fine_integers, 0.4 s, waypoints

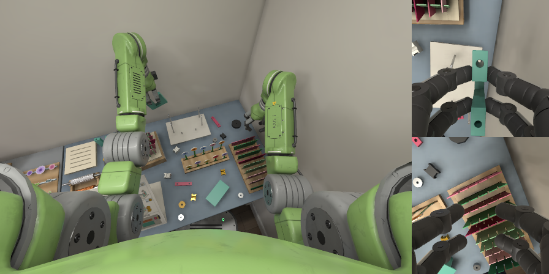R 483 -214 222, 5 1 -100, -11 -99 -2, 30, tips 18 -23 146, 18 23 146, -18 23 146, -18 -23 146. L 598 233 270, 10 2 -100, 91 40 9, 8, tips 18 11 147, 18 -13 147, -18 -13 146, -18 11 146. Base. Head 0 62. Camera 98 0 846, 47 0 -88, 0 -100 0
48345,-21406,22193,-31211,1672,-834,3026,1842,-2326,14625,1842,2300,14626,-1842,2301,14626,-1842,-2289,14627,59824,23307,26987,16849,25647,1020,756,1842,1059,14659,1842,-1297,14676,-1842,-1319,14550,-1842,1057,14573,0,0,0,-4,10814

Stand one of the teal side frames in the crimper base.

48365,-21369,22127,-31240,1624,-837,3055,1842,-2347,14631,1842,2386,14608,-1842,2386,14608,-1842,-2376,14609,61820,14306,24987,25414,17194,2489,0,1842,-1284,13407,1842,2031,12730,-1842,1642,12881,-1842,-1895,12814,-18,63,2,-4,10813
